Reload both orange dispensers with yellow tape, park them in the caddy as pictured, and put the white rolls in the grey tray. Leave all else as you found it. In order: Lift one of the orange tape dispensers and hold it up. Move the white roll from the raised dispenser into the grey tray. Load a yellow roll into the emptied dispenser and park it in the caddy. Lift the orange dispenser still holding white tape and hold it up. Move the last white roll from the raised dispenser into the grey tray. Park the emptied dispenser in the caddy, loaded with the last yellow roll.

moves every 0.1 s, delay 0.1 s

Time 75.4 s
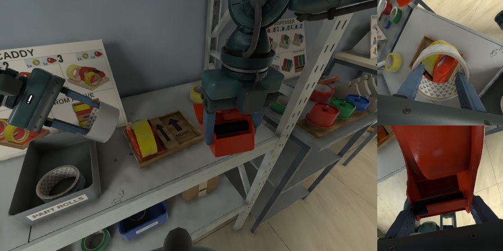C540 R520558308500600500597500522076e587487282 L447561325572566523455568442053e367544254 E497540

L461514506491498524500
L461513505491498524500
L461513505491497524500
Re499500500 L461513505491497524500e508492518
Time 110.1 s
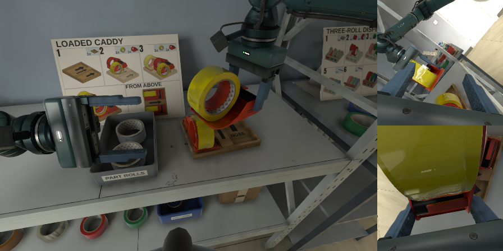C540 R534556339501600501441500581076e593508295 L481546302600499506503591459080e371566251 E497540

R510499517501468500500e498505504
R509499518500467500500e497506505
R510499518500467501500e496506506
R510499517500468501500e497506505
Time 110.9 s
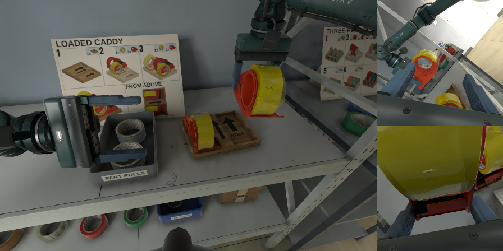C540 R542556354499600502400499500076e591514299 L481546302600499506503591459080e371566251 E497540

R503536505500490500500
R501543502
R500542500
R500531499
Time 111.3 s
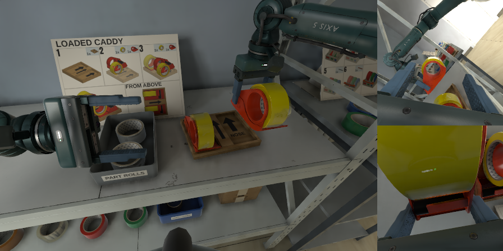C540 R544570358499600502403500476076e593521300 L481546302600499506503591459080e371566251 E497540

R501519499
R500508499
hold
hold
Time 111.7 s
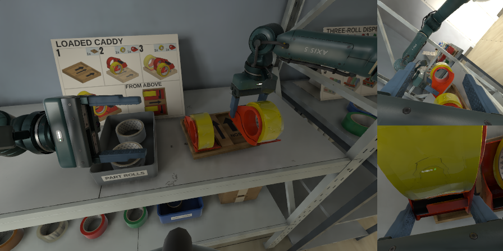C540 R544581358499600502403500476076e594525301 L481546302600499506503591459080e371566251 E497540

R497500505499499499500
R494501512
R491504520
R488506526499499500500
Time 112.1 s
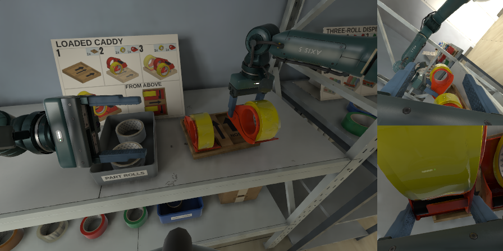C540 R543581361500600502403500475076e591526303 L481546302600499506503591459080e371566251 E497540

R487508527
R489510525
R493517515
R497522506
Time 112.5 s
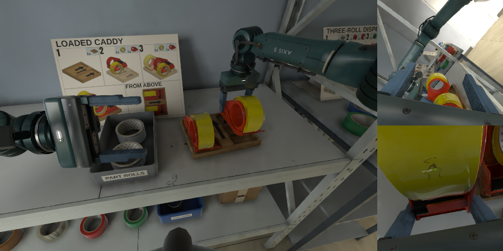C540 R538585372500600501403500474076e578529309 L481546302600499506503591459080e371566251 E497540

R500520502
R500514500
R500511499e499503501
R500509499e499501500
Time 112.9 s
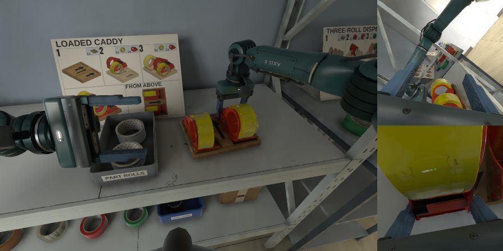C540 R537593374500600501403500474076e576534310 L481546302600499506503591459080e371566251 E497540

R500505499499499500500
hold
hold
R500503500499500500519
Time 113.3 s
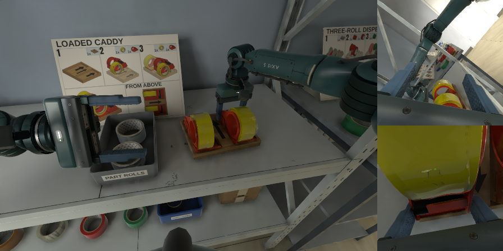C540 R537595374501600501404501474076e576534310 L481546302600499506503591459080e371566251 E497540

hold
hold
R500500499500500501500
R500499499
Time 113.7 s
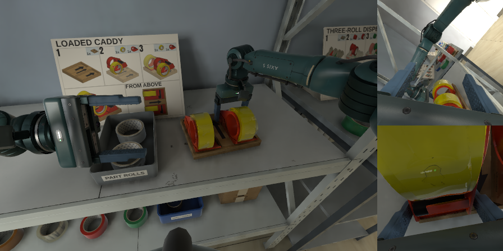C540 R537596374501600501404501474095e576534310 L481546302600499506503591459080e371566251 E497540

R500494500
R500486500
R499472500
R500461500
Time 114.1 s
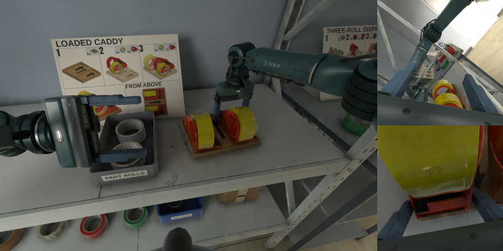C540 R537593374500600501404500474095e576533310 L481546302600499505503591459080e371566251 E497540

R500454500
R500451498
R501456488
R504465478
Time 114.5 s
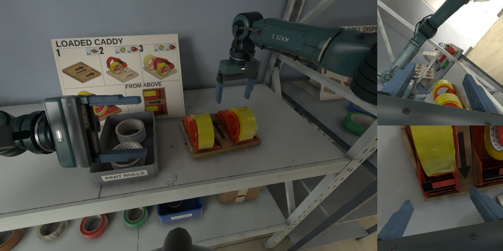C540 R537576374500600501404500474095e575524309 L481546302600499505503591459080e371566251 E497540

R506473470
R507479466 L500500500
R505486473e521489487
R503491483
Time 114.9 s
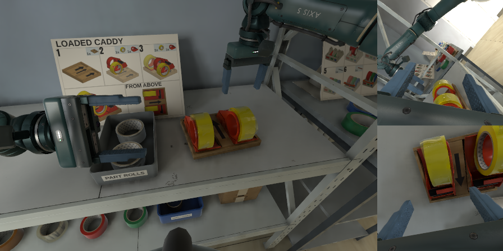C540 R539561361500600502404501474095e586517303 L481546302600499505503591459080e371566251 E497540

R501497492
hold
hold
hold
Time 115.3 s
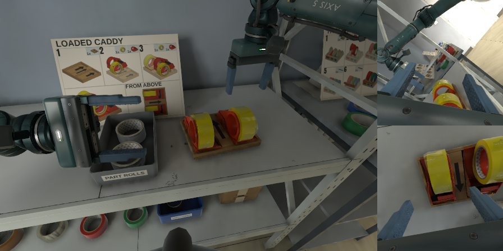C540 R540559356500600502404501474095e589515301 L481546302600499505503591459080e371566251 E497540

R500500500
hold
hold
hold
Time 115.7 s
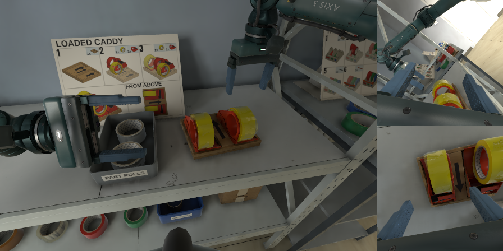C540 R540559356500600501404500474095e589515301 L481546302600499505503591459080e371566251 E497540

hold
hold
hold
hold
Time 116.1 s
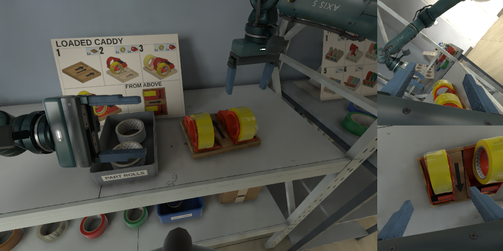C540 R540559356500600501404500474095e589515301 L481546302600499506503591459080e371566251 E497540

done
